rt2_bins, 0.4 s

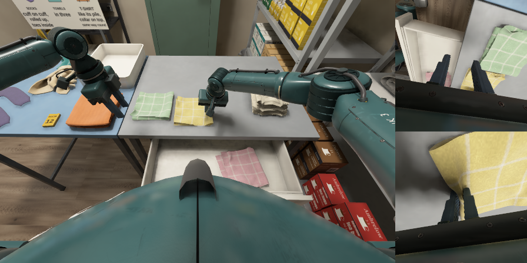R 616 -48 837, 31 11 -94, -2 99 11, 11. L 479 248 975, 0 -21 -98, 100 -1 0, 40. Base. Head 0 53. Camera 103 0 1346, 61 0 -79, 0 -100 0

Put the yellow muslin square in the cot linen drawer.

0 125 126 129 129 128 122 242 128 128 128 128 128 128 163 128 128 128 128 128
